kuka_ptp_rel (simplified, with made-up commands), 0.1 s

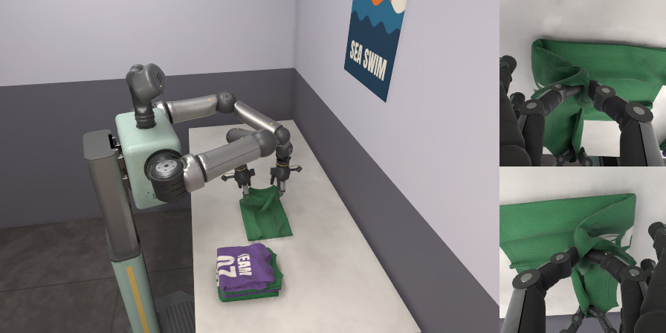R joints 96 -6 -111 94 -72 -5 114, 455 78 918, 16 -3 -99, 25 97 1, 1, tips 0 -10 143, 23 77 145, 0 8 145, -23 77 145. L joints 97 1 -122 63 -66 22 -131, 607 37 918, -5 1 -100, -25 -97 0, 1, tips 0 11 144, 23 -78 145, 0 -8 145, -23 -77 145. Torso joints 792. Base. Camera -50 -1172 1939, 32 78 -54, 92 -39 -1

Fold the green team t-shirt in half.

R: PTP_REL {A1 0.00, A2 -0.08, A3 0.00, A4 -0.06, A5 -0.03, A6 0.02, A7 0.02}
R: GRIP(0.5)
L: PTP_REL {A1 0.02, A2 0.09, A3 0.03, A4 0.11, A5 0.02, A6 -0.04, A7 0.01}
L: GRIP(0.0)
SET_base({forward -5.3, left -20.6, turn_left 0.02})
